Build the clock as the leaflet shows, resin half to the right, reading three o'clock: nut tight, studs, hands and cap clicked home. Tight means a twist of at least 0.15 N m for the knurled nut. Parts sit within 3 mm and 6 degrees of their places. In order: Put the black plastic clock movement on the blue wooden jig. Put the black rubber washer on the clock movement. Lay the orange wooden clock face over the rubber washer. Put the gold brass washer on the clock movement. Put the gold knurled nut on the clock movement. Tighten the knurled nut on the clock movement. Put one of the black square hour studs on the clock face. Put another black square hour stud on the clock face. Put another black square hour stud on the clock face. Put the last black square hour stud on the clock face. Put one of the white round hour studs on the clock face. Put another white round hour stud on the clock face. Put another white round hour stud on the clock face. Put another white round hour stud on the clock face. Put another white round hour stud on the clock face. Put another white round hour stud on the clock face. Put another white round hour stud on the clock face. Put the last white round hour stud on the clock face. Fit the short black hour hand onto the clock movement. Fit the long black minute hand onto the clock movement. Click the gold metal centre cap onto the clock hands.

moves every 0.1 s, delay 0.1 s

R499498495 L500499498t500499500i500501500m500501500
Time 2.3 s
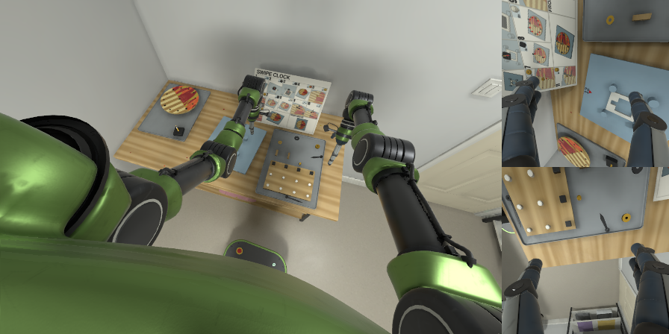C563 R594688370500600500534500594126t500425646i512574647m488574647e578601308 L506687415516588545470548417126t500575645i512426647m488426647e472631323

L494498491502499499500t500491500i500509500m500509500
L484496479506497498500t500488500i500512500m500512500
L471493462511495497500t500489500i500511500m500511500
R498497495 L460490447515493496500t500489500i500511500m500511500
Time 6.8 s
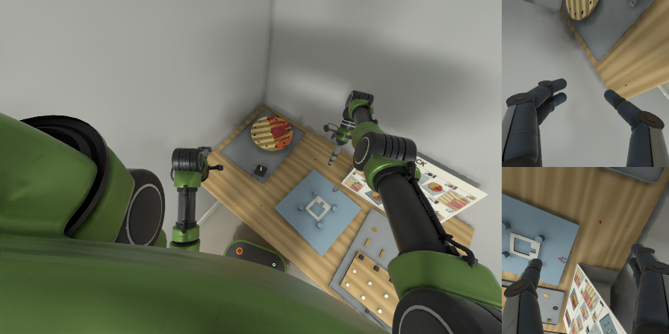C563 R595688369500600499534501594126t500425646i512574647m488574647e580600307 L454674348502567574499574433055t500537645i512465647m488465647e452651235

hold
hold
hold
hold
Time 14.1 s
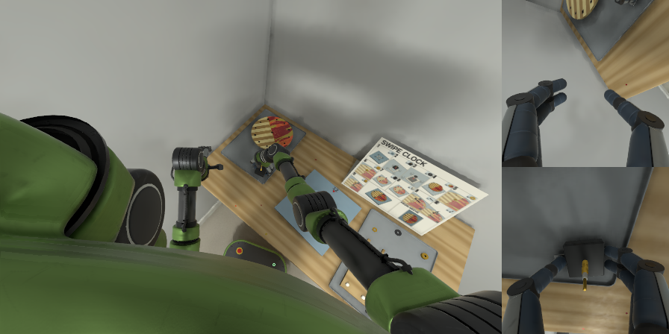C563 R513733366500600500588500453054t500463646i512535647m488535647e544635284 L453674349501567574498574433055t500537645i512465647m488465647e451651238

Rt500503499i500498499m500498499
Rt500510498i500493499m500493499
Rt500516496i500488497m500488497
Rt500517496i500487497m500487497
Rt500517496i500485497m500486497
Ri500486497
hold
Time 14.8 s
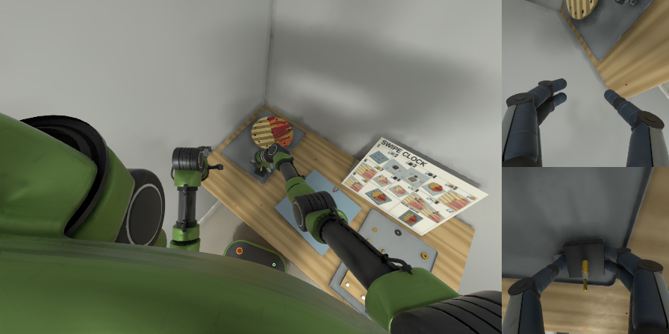C563 R513733366500600500588500453050t500466645i512533646m488533646e544635284 L453674349501567574498574433055t500537645i512465647m488465647e451651238

hold
R500498499
R500496499
R500492498
R501485498500498500500
R503480496500494500500
R507476494501485500500
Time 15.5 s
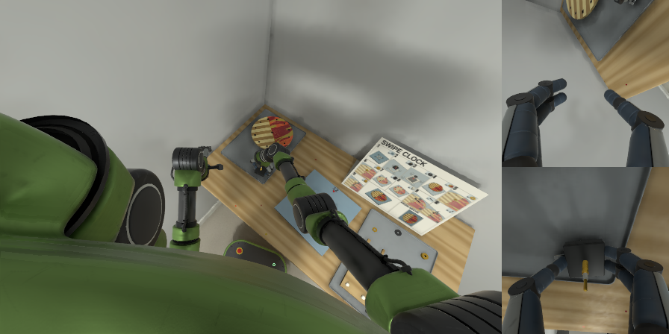C563 R513732366500600500589500453050t500466645i512533646m488533646e544636282 L453674349501567574498574433055t500537645i512465647m488465647e451651238

R511477490500475500500
R516476487500463500500
R519476484500454500500
R524480481500449500500
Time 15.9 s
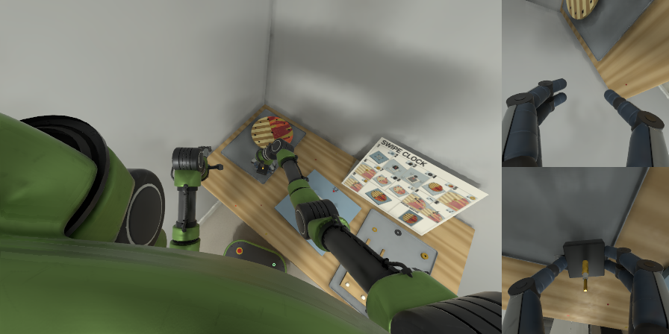C563 R516725364500600500596500474050t500466645i512533646m488533646e546639279 L453674349501567574498574433055t500537645i512465647m488465647e451651238

R526486478500447500500
R529492476499446499500
R530496474500446499500
R530498474501446497500
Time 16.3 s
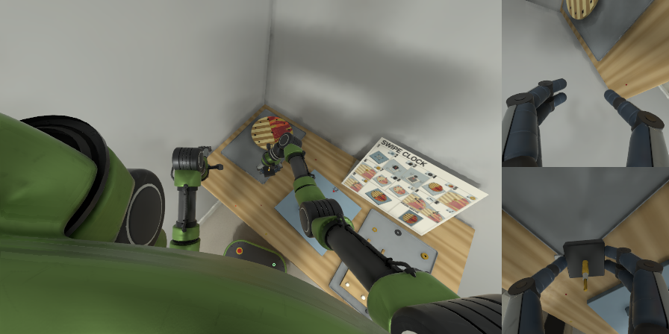C563 R523720358500600501596499527050t500466645i512533646m488533646e549638280 L453674349501567574498574433055t500537645i512465647m488465647e451651238

R530499473504447494500
R528499473509448490500
R527499473514450488500
R527499473518450489500
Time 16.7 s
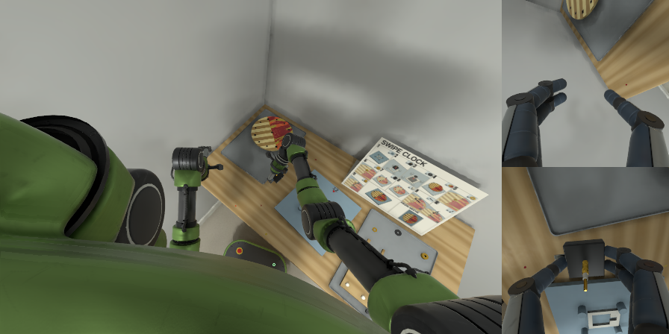C563 R533720350503600507566493574050t500466645i512533646m488533646e550640276 L453674349501567574498574433055t500537645i512465647m488465647e451651238

R529499473519450491500
R531500472516449494500
R532500473512448496500
R532500474505447497500
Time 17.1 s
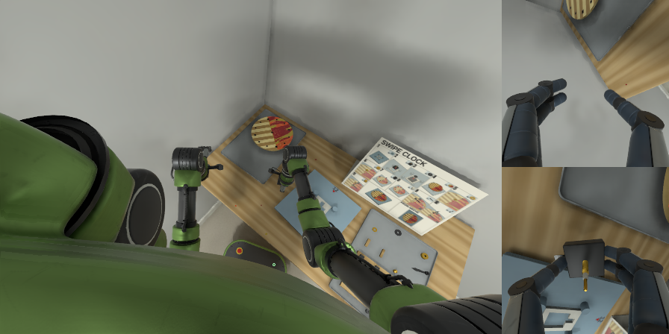C563 R541719344503596528518471594050t500466645i512533646m488533646e552649259 L453674349501567574499574433055t500537645i512465647m488465647e451651238

R532499474500447497500
R531499475494447496500
R530499476490448493500
R528499477486449489500
